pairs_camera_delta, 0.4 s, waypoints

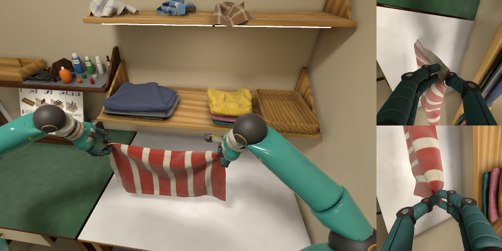R 116 92 636, -8 36 93, 18 -91 36, 0, tips 0 -10 145, 12 4 146, -12 3 146. L -296 79 702, 27 42 87, 10 -91 40, 0, tips 0 10 147, 12 -6 147, -12 -5 147. Base. Camera 1601, -1 -80 -60

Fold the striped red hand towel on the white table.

R: position x=+1 y=+13 z=+9 rotation rx=-1.4 ry=-0.6 rz=-3.4 thumb thumb_x=+0 thumb_y=+27 thumb_z=-16 index index_x=+0 index_y=-21 index_z=-12 middle middle_x=+0 middle_y=-20 middle_z=-11 | L: position x=-10 y=-4 z=-9 rotation rx=+1.4 ry=-2.3 rz=+1.9 thumb thumb_x=+0 thumb_y=-32 thumb_z=-20 index index_x=+0 index_y=+23 index_z=-13 middle middle_x=+0 middle_y=+24 middle_z=-14
